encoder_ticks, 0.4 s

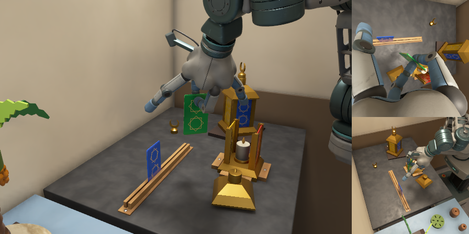R joints 27 -82 18 87 76 60 123, 550 77 205, 33 -37 -87, -75 -66 -1, 160, tips 0 -113 147, 19 0 158, 0 112 147, 8 0 142. Torso joints 491. Base. Camera 332 645 414, 41 -84 -36, -90 -44 1
2350,1111,2256,3043,2909,2735,3449,160,0,-113,147,19,0,158,0,112,147,8,0,142,491,0,0,2048

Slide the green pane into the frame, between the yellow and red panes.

2253,1257,2147,3186,2982,2775,3523,160,0,-113,147,8,0,153,0,112,147,10,0,140,492,0,0,2048
